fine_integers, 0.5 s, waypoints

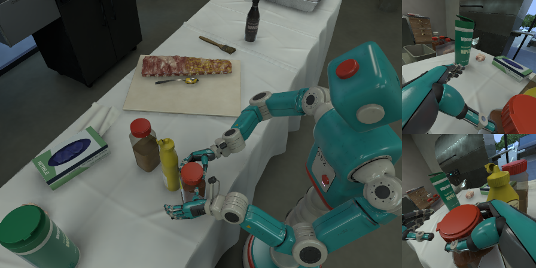R 439 -108 191, 59 76 -27, 79 -61 0, 60, tips 11 -5 81, 14 66 83, 3 62 83, -9 59 80, -18 68 68. L 486 -39 193, 29 -82 -50, -94 -34 0, 63, tips 10 19 75, 14 -80 75, 3 -81 76, -8 -81 74, -19 -79 60. Camera 537 344 949, -17 -60 -78, -97 26 1
43912,-10759,19092,-19383,-9481,-14636,5952,1075,-547,8146,1421,6586,8321,267,6204,8286,-861,5903,8012,-1845,6803,6774,48595,-3857,19350,18903,-13305,10898,6340,983,1861,7531,1393,-8045,7526,257,-8074,7598,-811,-8124,7366,-1920,-7851,5962

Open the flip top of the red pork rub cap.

43948,-10740,19068,-19377,-9462,-14657,4427,1105,3254,7747,1320,4212,8414,294,4981,8108,-761,5604,8012,-1848,6897,6675,48651,-5447,20099,18902,-13314,10901,6340,967,1839,7483,1388,-8019,7570,255,-8060,7603,-816,-8121,7370,-1925,-7853,5960
